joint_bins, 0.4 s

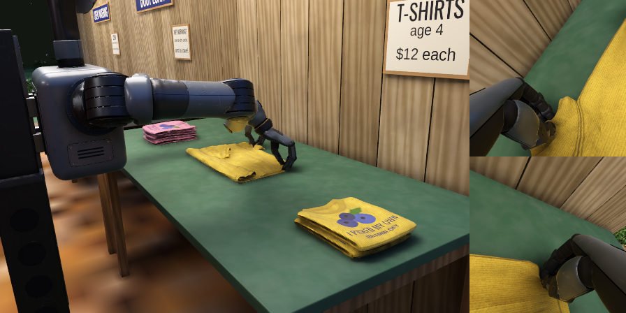R joints 84 22 -93 74 55 -81 113, 674 3 16, 0 -1 -100, 81 -59 0, 0, tips 17 49 119, 24 57 124, 6 57 124, -13 54 121. L joints 49 46 -37 68 68 -57 -10, 736 281 17, 1 0 -100, -88 47 -1, 0, tips 17 -43 121, 24 -58 124, 6 -57 124, -13 -52 121. Torso joints 566. Base. Camera -76 -1062 441, 45 85 -29, 88 -48 -4

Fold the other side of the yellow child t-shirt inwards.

128 130 129 131 128 127 129 0 128 128 128 128 128 128 128 128 128 128 127 128 127 131 130 135 127 126 133 0 129 127 128 128 129 128 128 129 128 128 128 128 128 128 128 128
